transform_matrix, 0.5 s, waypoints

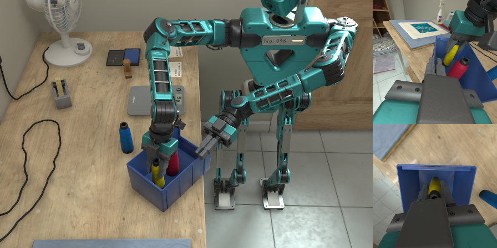R 574 -445 105, 24 -14 -96, -50 -87 0, 30. L 531 -309 131, 72 -65 -24, -67 -75 0, 7. Camera 1315 -357 1075, -69 0 -72, 1 100 0
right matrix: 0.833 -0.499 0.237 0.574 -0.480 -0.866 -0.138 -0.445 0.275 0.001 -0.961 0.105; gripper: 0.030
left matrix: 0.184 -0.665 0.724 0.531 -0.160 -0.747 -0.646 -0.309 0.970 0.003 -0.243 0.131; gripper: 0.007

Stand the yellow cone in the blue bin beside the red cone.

right matrix: 0.833 -0.500 0.238 0.574 -0.481 -0.866 -0.138 -0.445 0.275 0.000 -0.961 0.090; gripper: 0.058
left matrix: 0.182 -0.665 0.725 0.531 -0.159 -0.747 -0.645 -0.309 0.970 0.002 -0.242 0.131; gripper: 0.000
